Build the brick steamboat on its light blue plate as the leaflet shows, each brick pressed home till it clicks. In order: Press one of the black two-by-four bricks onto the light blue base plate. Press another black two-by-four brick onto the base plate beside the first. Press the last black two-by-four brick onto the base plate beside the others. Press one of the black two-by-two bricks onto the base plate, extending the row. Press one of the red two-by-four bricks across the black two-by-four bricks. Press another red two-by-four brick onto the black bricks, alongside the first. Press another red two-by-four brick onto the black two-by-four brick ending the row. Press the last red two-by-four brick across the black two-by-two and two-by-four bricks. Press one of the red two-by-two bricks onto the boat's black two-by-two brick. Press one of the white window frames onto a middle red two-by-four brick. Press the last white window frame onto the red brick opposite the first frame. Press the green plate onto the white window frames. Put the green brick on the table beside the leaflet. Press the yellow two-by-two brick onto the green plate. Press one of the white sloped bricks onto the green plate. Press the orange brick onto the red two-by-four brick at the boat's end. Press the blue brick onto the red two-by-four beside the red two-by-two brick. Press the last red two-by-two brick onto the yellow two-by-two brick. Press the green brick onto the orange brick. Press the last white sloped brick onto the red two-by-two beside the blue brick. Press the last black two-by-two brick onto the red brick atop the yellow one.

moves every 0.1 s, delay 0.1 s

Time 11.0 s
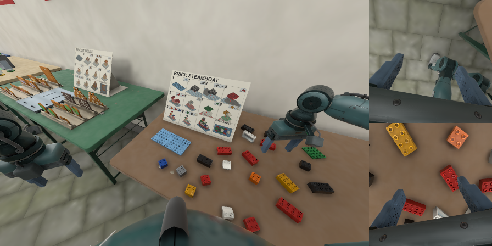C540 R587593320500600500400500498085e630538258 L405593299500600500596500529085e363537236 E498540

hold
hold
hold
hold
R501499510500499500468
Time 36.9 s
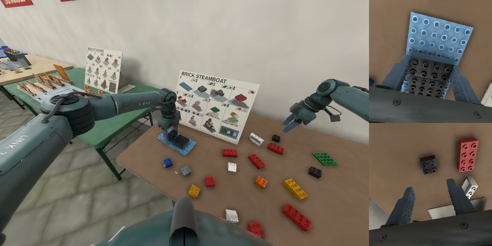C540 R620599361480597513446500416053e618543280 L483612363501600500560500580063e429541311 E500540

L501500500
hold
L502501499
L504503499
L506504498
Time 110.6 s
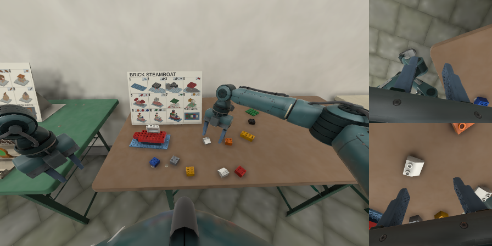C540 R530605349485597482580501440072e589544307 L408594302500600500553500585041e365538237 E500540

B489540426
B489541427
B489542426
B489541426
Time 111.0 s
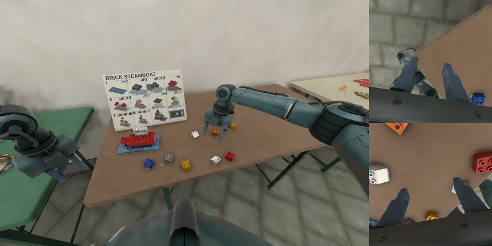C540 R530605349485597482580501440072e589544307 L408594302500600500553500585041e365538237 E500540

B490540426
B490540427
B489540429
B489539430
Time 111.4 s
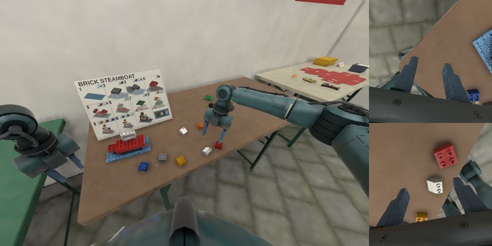C540 R530605349485597482580501440072e589544307 L408594302500600500553500585041e365538237 E500540

B490537433
B491535436
B491534438
B491532441
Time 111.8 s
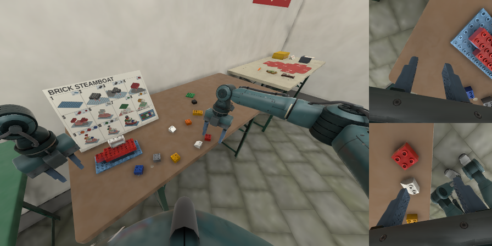C540 R530605349485597482580501440072e589544306 L408594302500600500553500585041e365538238 E500540

B491531444
B491529448
B492527451
B493524456
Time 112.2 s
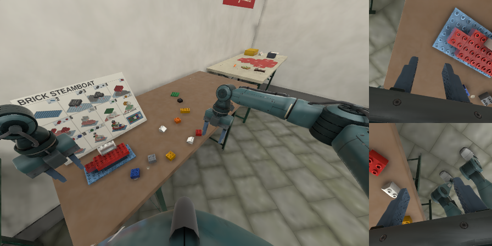C540 R530605349485597482580501440072e589544306 L408594302500600500553500585041e365538238 E500540

B494522460
B494519465
B495517469
B495514474
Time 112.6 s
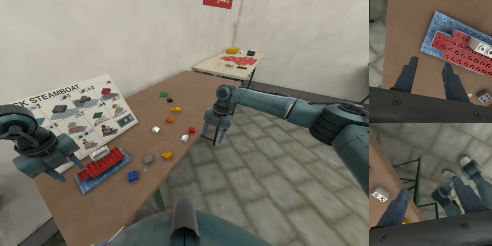C540 R530605349485597482580501440072e589544305 L408594302500600500553500585041e364538239 E500540

B496511479
B497508484
B498506490
B499503495
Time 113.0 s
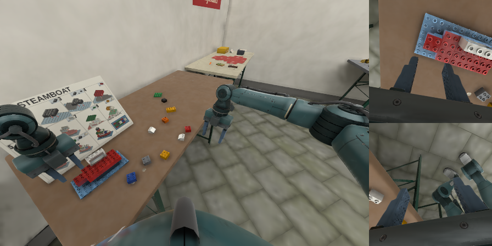C540 R530605349485597482580501440072e589544304 L408594302500600500553500585041e364538240 E500540

hold
hold
E503500
E520500
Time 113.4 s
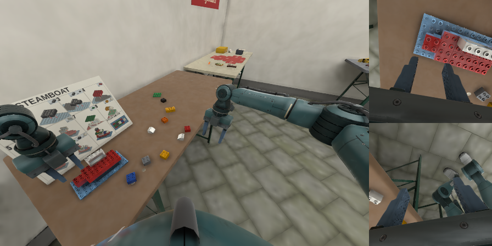C540 R530605349485597482580501440072e589544303 L408594302500600500553500585041e363538240 E500540

E549500
E583500
E612500
E628500
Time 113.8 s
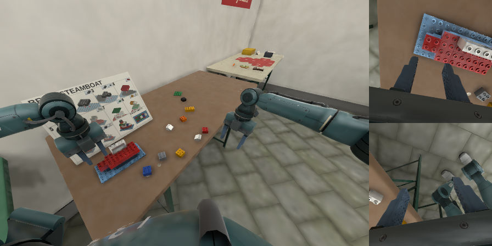C540 R556605339482597486565501424072e604544281 L426594320500600500571500571041e369538270 E513540

E629500
E613500
E583500
hold
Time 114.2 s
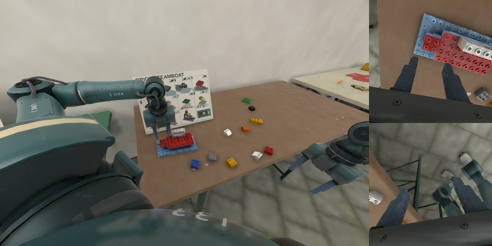C540 R604605295477597497518501402072e616544221 L482594344500600500597500525041e407538329 E543540

hold
hold
hold
hold
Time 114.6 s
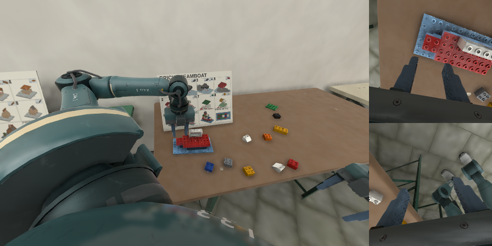C540 R610605282477597500506501400072e614544208 L495594345500600500599500514041e419538339 E550540

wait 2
L496490508
L492483519
L484491536
L479504549
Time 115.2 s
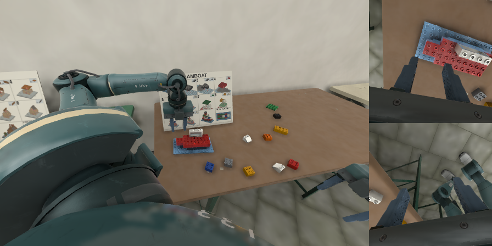C540 R610605282477597500506501400072e614544208 L493590351501600500599499514041e418538338 E550540

L480509546
L485507533
L492504517
hold
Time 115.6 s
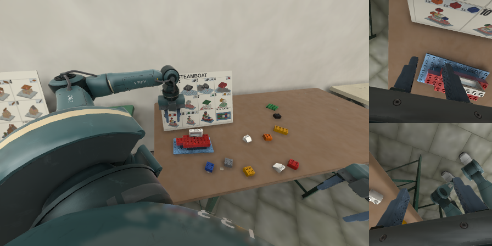C540 R610605282477597500506501400072e614544208 L485593368501600500599500514041e416538336 E550540

hold
hold
B499503496
B496509485
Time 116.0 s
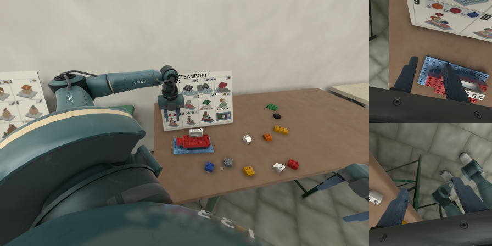C540 R610605282477597500506501400072e614544208 L485593368500600500599500514041e416538336 E550540

B493517471
B491524461
B490528455
B490526458
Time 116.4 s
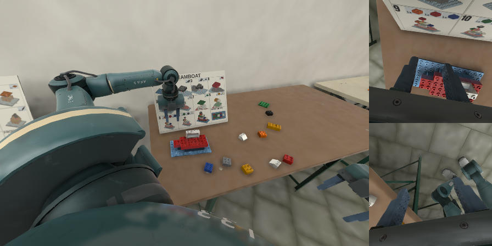C540 R610605282477597500506501400072e616544209 L485593368500600500599500514041e416538334 E550540

B491520466
B495512480
hold
hold
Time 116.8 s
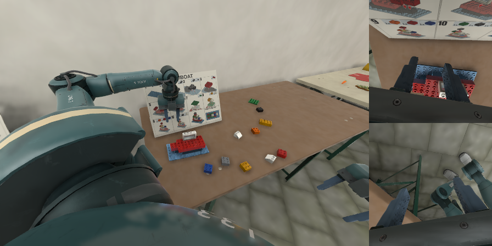C540 R610605282477597500506501400072e614544208 L486593368501600500599499514041e417538336 E550540

hold
hold
hold
L498487504500499500540
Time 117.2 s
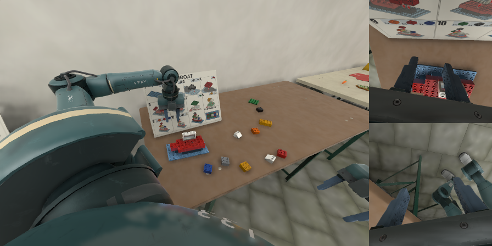C540 R610605282477597500506501400072e614544208 L485593368500600500599499514041e416538336 E550540

L495472509499496500540
L492459515495485499539
L490453518491474497500
L491452519490467495500
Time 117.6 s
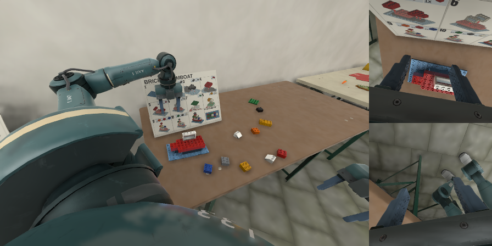C540 R610605282477597500506501400072e614544208 L483580373502600495596499529068e417537337 E550540

L492455517490464494500
L493458517490462493500
L494458519491462492500
L493460522493462490500
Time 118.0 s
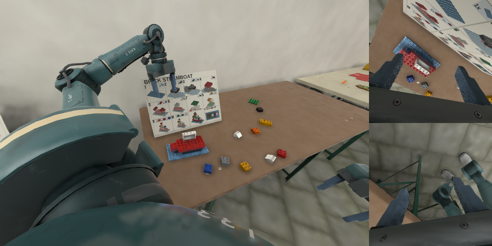C540 R610605282477597500506501400072e614544208 L480560381518597485567499575085e420535339 E550540

L491462526494462489500
L487468532496462489500
L485474538498463488500
L483483543500463488500
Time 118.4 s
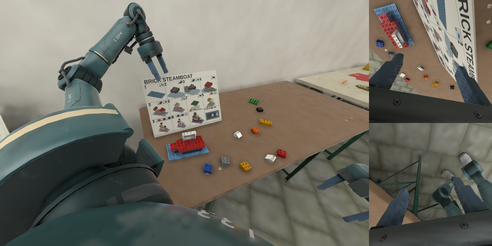C540 R610605282477597500506501400072e614544208 L475544394540591494516500599085e422534340 E550540

L482491545501463488500
L480499547503462488500
L479509548505462489500
L479525545505468491500
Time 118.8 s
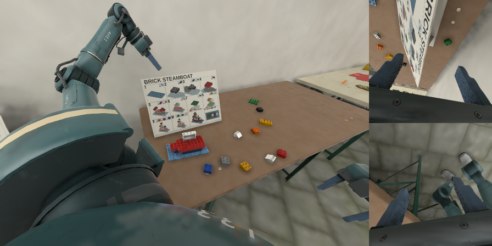C540 R610605282477597500506501400072e614544208 L467541413553582522461501592085e420534339 E550540

L480541541505475494500
L484554532504486497500
L489562521502495499500
L492566515
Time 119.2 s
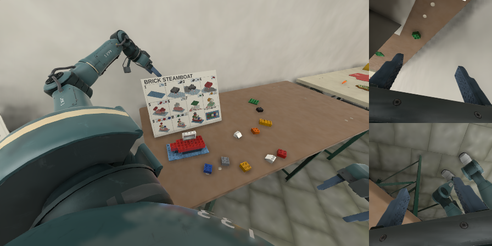C540 R610605282477597500506501400072e614544208 L460560429550576541435501576085e415537335 E550540

L493567513
L493565512
L494560511
L495549508
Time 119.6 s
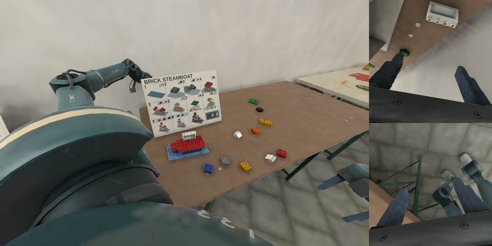C540 R610605282477597500506501400072e614544208 L457588434549576541435501576085e417538337 E550540

L497535505
L499517502
hold
L500500499
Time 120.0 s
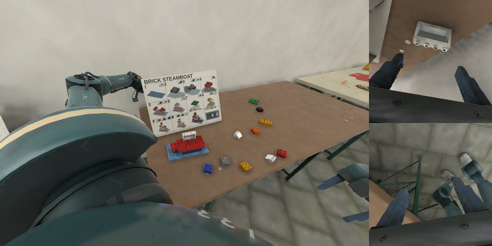C540 R610605282477597500506501400072e614544208 L456600436549576542435500576085e422540340 E550540

hold
L500502500
L503512500
L505523500
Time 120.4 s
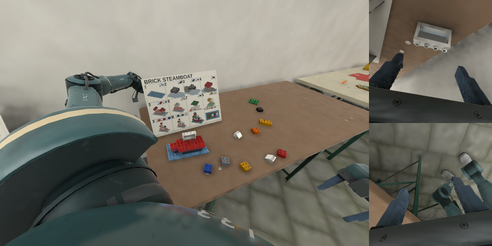C540 R610605282477597500506501400072e614544208 L456601436549576542435500576085e422540340 E550540

L504528500
L502526500
L500522500
L500519500
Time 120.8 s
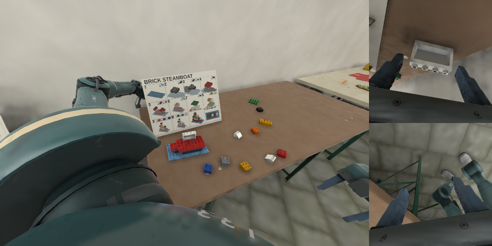C540 R610605282477597500506501400072e614544208 L457612436549577541435501576085e425543342 E550540

L500511500
L500504500
L500500500
L500500500500501500460
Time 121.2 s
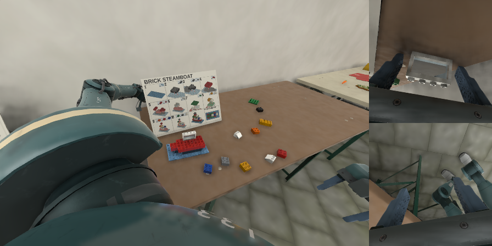C540 R610605282477597500506501400072e614544208 L457616436549577542435500576085e427545344 E550540

L500500500500501500460
L500500500500500500460
L500500500500500500460
L500500500500500500460
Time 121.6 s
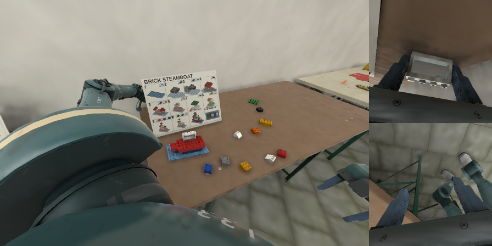C540 R610605282477597500506501400072e614544208 L457616436549577541436500576064e428545344 E550540

L500500500500500500490
L500500500500500500490
L500500500500500500490
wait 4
L500486500
L501469499
